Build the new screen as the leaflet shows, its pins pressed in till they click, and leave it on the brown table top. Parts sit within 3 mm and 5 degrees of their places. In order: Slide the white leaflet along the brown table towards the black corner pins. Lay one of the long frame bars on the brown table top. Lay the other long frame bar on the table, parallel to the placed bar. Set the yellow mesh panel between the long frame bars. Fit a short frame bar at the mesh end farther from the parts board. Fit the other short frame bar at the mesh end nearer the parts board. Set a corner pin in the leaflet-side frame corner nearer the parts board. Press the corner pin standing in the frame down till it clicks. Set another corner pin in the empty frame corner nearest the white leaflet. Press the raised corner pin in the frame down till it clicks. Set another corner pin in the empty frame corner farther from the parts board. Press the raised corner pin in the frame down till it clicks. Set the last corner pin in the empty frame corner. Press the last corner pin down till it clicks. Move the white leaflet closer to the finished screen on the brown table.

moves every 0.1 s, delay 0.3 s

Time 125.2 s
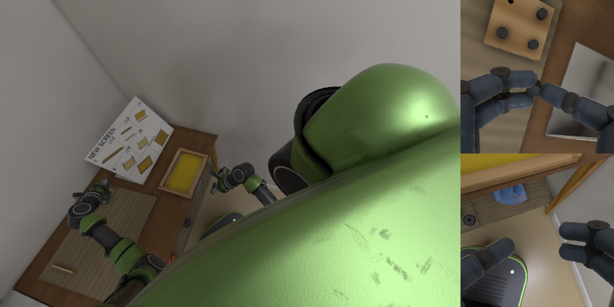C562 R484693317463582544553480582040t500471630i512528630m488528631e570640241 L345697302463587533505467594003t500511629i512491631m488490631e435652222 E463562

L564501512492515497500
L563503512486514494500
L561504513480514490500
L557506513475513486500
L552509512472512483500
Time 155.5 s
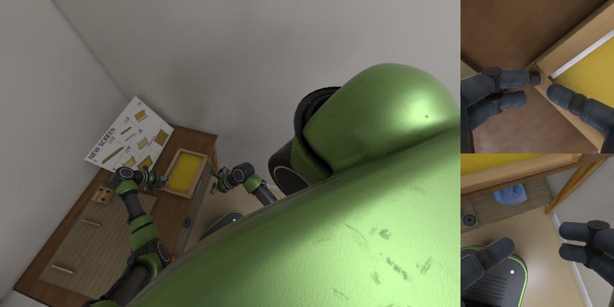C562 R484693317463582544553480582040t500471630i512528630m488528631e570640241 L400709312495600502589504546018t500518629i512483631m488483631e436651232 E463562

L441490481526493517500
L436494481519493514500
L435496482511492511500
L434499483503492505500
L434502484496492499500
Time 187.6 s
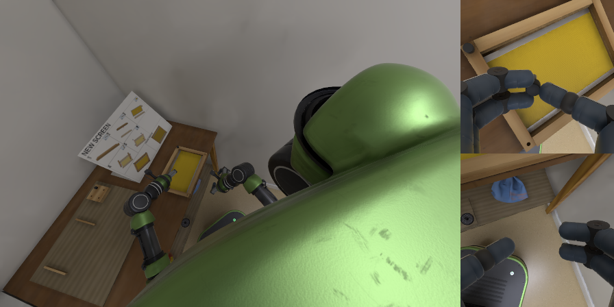C562 R484693317463582544553480582040t500471630i512528630m488528631e570641241 L425684317486584552574474562004t500510629i512489631m488490631e456653200 E463562

L543507550482501495500
L537508551480500497500
L532508550479500498500
L529509548479500498500
L526509544480500498500
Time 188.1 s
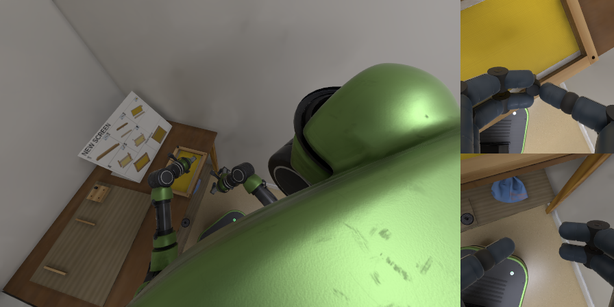C562 R484693317463582544554480582040t500471630i512528630m488528631e570640241 L447687335495592538573478565004t500510629i512489630m488490631e449654218 E463562

L525510541482500499500
L520512534485500499500
L515516525489500500500
L508515514493500500500
L504510505
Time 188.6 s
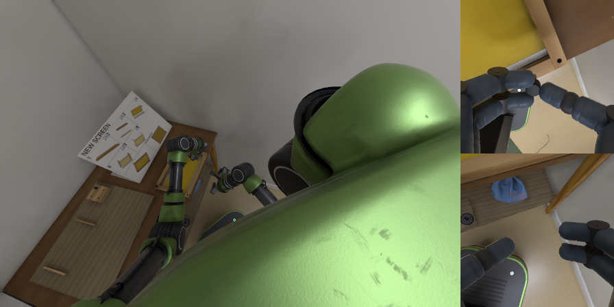C562 R484693317463582544554480582040t500471630i512528630m488528631e570640241 L459692354497600508572496569004t500510629i512489630m488490631e449645252 E463562

L501504501
hold
hold
hold
hold
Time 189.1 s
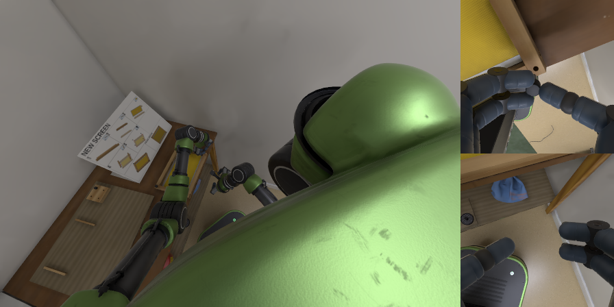C562 R484693317463582544554480582040t500471630i512528630m488528631e570640241 L463697361497600497572504569004t500510629i512489630m488490631e451638264 E463562

hold
L499499498
hold
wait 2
L500506499
L500511499
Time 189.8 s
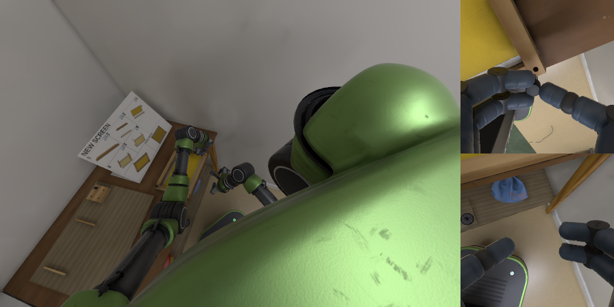C562 R484693317463582544553480582040t500471630i512528630m488528631e570640241 L463697361497600497572504569004t500510629i512489630m488490631e451638264 E463562

L500511499
L500506499
hold
hold
hold
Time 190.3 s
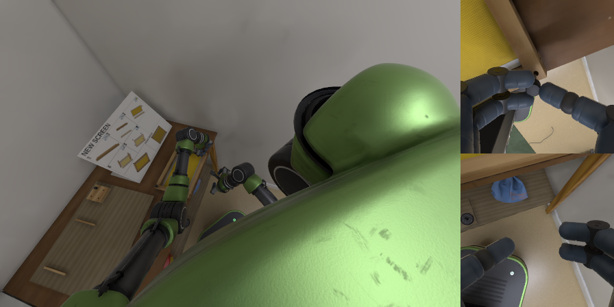C562 R484693317463582544553480582040t500471630i512528630m488528631e570640241 L463700361497600497572504569004t500510629i512489630m488490631e451638264 E463562

L501500499
hold
L501501499
L500501499
L500502499
L500503499
L500503499
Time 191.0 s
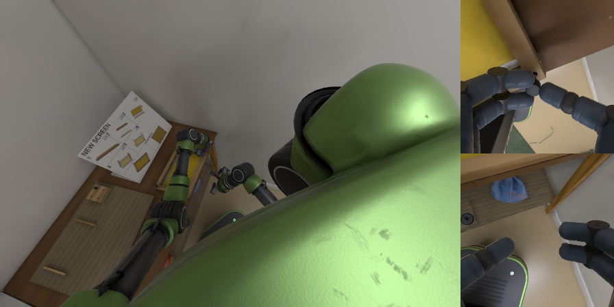C562 R484693317463582544553480582040t500471630i512528630m488528631e570640241 L463701361497600497572504569004t500510629i512489630m488490631e451638264 E463562

L500503498
hold
hold
Lt500499499i500502499m500501499
L500499499
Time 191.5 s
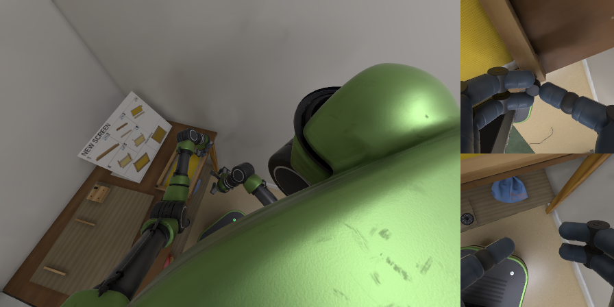C562 R484693317463582544553480582040t500471630i512528630m488528631e570640241 L463702361497600497572504569004t500510629i512489630m488490631e451638264 E463562

Lt500499500
hold
L500500499
L500501499
L500502499
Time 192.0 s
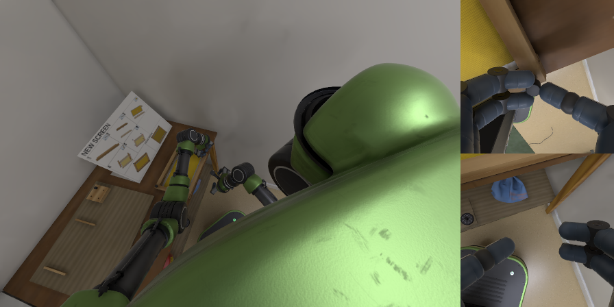C562 R484693317463582544553480582040t500471630i512528630m488528631e570640241 L463703361497600497572504569004t500511629i512489630m488490630e451638264 E463562

hold
hold
hold
Li500501500m500501500
Lt500499500
Lt500501500i500499500m500499500
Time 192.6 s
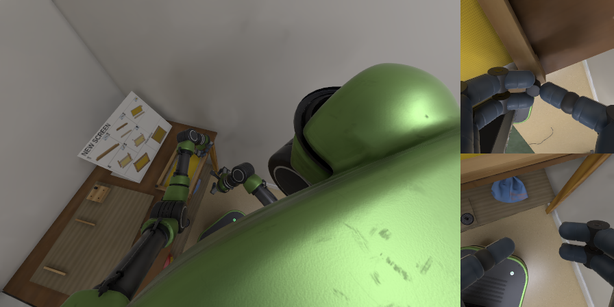C562 R484693317463582544553480582040t500471630i512528630m488528631e570640241 L463703361497600497572504569004t500511629i512489630m488490630e451638265 E463562

Lt500503500i500498500m500498500
Lt500504500i500496500m500496500
L500500499
Lt500502500i500498500
hold
L500498499t500501500m500499500
L500495499
L500492499i500500501
